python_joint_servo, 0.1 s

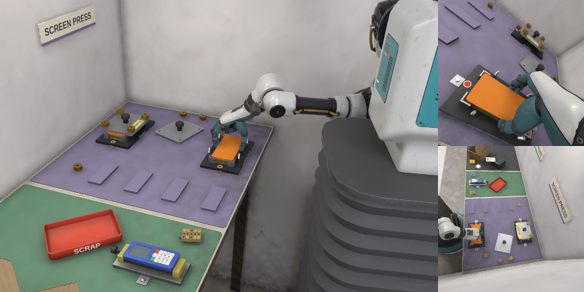R joints -17 33 118 16 -62 30, 375 -359 33, 1 4 -100, 98 -20 0, 61, tips 15 10 124, 23 86 125, 7 86 125, -10 42 56, -22 41 51. Torso joints 406. Base. Camera 300 776 687, 8 -86 -50, -99 -12 4
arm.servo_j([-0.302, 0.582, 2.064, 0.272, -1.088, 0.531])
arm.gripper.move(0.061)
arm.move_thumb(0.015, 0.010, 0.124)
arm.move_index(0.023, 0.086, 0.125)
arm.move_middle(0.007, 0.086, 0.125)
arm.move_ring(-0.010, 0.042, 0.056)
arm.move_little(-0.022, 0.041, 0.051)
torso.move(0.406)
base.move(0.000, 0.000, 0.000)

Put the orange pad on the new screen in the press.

arm.servo_j([-0.303, 0.583, 2.061, 0.273, -1.085, 0.531])
arm.move_thumb(0.014, 0.009, 0.124)
arm.move_index(0.023, 0.087, 0.125)
arm.move_middle(0.007, 0.087, 0.125)
arm.move_ring(-0.010, 0.042, 0.057)
arm.move_little(-0.021, 0.041, 0.051)
